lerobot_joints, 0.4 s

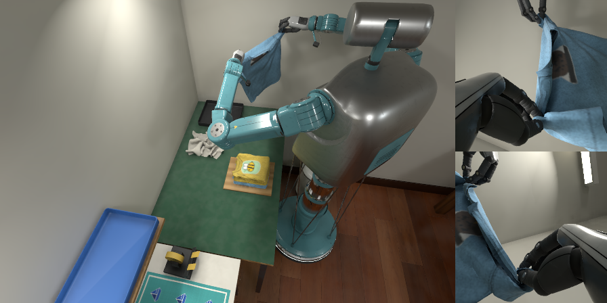R joints 74 50 -65 112 31 -33 18, 579 -122 582, 79 13 -60, 33 73 59, 0, tips 18 43 123, 23 57 126, 5 53 124. L joints 51 49 -43 110 49 -39 -7, 570 168 505, 67 -13 -74, -44 73 -53, 0, tips 16 -43 122, 22 -58 125, 5 -55 124. Torso joints 512. Base. Camera -352 736 1195, 55 -29 -78, -53 -85 -5
{"right_j1.pos": 73.6, "right_j2.pos": 49.6, "right_j3.pos": -65.4, "right_j4.pos": 112.3, "right_j5.pos": 31.4, "right_j6.pos": -33.4, "right_j7.pos": 17.7, "right_grip.pos": 0, "right_thumb_x.pos": 18.0, "right_thumb_y.pos": 43.2, "right_thumb_z.pos": 122.8, "right_index_x.pos": 22.8, "right_index_y.pos": 56.6, "right_index_z.pos": 125.6, "right_middle_x.pos": 5.2, "right_middle_y.pos": 53.2, "right_middle_z.pos": 123.9, "left_j1.pos": 50.6, "left_j2.pos": 48.5, "left_j3.pos": -42.9, "left_j4.pos": 110.3, "left_j5.pos": 49.2, "left_j6.pos": -38.9, "left_j7.pos": -6.8, "left_grip.pos": 0, "left_thumb_x.pos": 16.4, "left_thumb_y.pos": -43.3, "left_thumb_z.pos": 122.1, "left_index_x.pos": 21.9, "left_index_y.pos": -57.6, "left_index_z.pos": 125.1, "left_middle_x.pos": 4.7, "left_middle_y.pos": -55.0, "left_middle_z.pos": 123.6, "t1.pos": 512.1, "forward.pos": 0.0, "left.pos": 0.0, "turn_left.pos": 0.0}

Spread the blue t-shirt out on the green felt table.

{"right_j1.pos": 73.7, "right_j2.pos": 49.5, "right_j3.pos": -65.4, "right_j4.pos": 112.5, "right_j5.pos": 31.3, "right_j6.pos": -33.8, "right_j7.pos": 17.8, "right_grip.pos": 0, "right_thumb_x.pos": 19.6, "right_thumb_y.pos": 72.3, "right_thumb_z.pos": 106.6, "right_index_x.pos": 19.2, "right_index_y.pos": 33.3, "right_index_z.pos": 114.2, "right_middle_x.pos": 5.1, "right_middle_y.pos": 44.0, "right_middle_z.pos": 119.1, "left_j1.pos": 50.5, "left_j2.pos": 48.8, "left_j3.pos": -42.8, "left_j4.pos": 110.5, "left_j5.pos": 49.3, "left_j6.pos": -38.8, "left_j7.pos": -6.8, "left_grip.pos": 0, "left_thumb_x.pos": 17.0, "left_thumb_y.pos": -54.8, "left_thumb_z.pos": 117.2, "left_index_x.pos": 20.7, "left_index_y.pos": -46.4, "left_index_z.pos": 120.9, "left_middle_x.pos": 4.7, "left_middle_y.pos": -53.9, "left_middle_z.pos": 123.1, "t1.pos": 512.1, "forward.pos": -16.3, "left.pos": 18.5, "turn_left.pos": 4.5}
